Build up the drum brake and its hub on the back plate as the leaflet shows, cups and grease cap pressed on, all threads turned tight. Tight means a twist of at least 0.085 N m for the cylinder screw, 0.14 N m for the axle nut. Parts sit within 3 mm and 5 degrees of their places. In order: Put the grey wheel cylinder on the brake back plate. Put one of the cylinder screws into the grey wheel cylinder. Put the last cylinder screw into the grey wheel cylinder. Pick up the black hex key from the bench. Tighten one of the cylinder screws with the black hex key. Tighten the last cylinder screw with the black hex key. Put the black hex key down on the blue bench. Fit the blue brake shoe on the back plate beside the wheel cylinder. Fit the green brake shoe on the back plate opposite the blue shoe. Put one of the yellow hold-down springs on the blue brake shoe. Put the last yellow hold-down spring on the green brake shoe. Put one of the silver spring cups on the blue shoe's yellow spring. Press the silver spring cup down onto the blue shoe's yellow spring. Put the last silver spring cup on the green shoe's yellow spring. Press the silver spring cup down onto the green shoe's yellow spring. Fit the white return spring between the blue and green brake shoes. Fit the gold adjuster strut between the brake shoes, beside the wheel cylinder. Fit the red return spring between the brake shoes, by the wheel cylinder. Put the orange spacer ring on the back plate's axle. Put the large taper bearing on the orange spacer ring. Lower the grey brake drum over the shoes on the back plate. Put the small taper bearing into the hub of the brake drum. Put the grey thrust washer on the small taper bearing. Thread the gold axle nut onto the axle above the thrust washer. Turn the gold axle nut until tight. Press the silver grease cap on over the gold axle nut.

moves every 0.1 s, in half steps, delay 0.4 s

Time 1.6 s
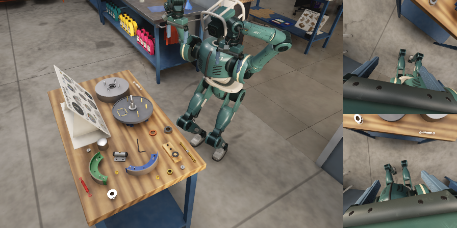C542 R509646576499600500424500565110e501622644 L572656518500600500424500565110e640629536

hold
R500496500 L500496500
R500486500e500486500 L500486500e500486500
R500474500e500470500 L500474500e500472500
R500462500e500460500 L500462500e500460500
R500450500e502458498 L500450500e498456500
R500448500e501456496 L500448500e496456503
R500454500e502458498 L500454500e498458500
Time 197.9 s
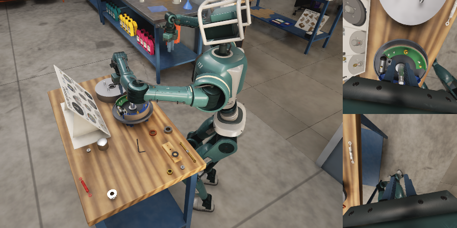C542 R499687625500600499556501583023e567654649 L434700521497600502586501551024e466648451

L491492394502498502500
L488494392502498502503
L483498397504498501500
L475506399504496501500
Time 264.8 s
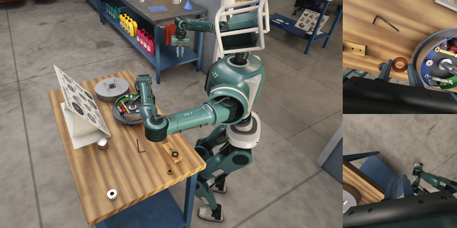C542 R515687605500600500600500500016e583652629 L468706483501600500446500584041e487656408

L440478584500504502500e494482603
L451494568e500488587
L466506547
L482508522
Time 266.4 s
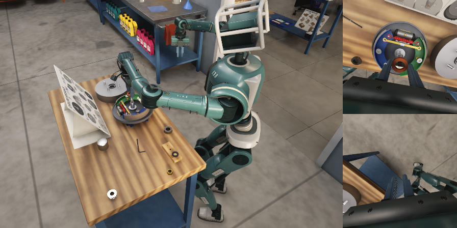C542 R515687605500600500600500500016e583652629 L445697514500600500449500586041e480650448

L500532500
L500546500
L500554500
L500554500
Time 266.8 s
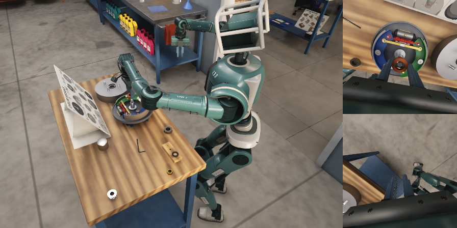C542 R515687605500600500600500500016e583652629 L445700514499600500450500587041e480652448

L500554500
L500552500e500518500
L500536500
L500518500
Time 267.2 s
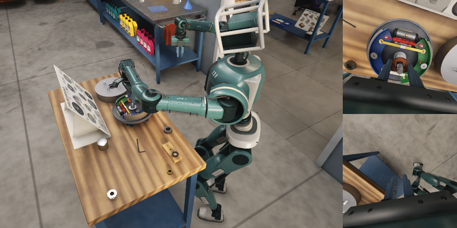C542 R515687605500600500600500500016e583652629 L445709514499600500450500587041e480656447

L500506500
hold
hold
L500502500500500500510
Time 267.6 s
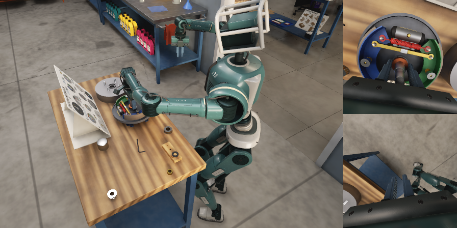C542 R515687605500600500600500500016e583652629 L445719514499600500450500587041e480660447

L500502500500500500506
hold
hold
L500486500
L502462500500498500500
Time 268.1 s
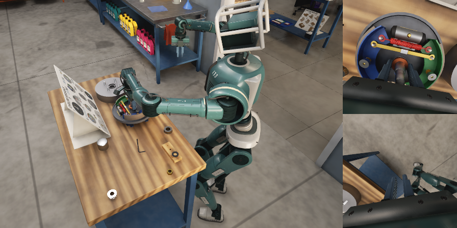C542 R515687605500600500600500500016e583652629 L445720514499600500450500587044e480661447

L520446498500498500504
L552446497500498500500
L577460488
L590482471500498498500
